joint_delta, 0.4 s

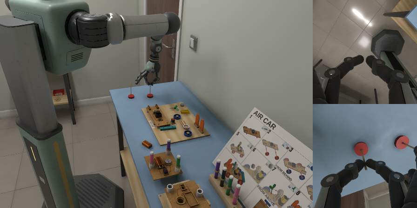R joints 90 22 -114 80 -65 11 18, 557 -118 101, -9 9 -99, -65 75 13, 2, tips 0 -10 145, 23 87 140, 0 9 147, -23 87 140. L joints 3 133 3 126 -66 37 -136, 376 414 397, 0 0 -100, 0 -100 0, 3, tips 0 11 145, 23 -101 131, 0 -9 146, -23 -101 131. Torso joints 835. Base. Camera -479 -930 743, 69 51 -52, 60 -80 2

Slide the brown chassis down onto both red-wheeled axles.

R524529521541468509542522t500487500i500511493m500512499r500511492 L501500500501500500501501t500500500i500498498m500500500r500498498 B500500500
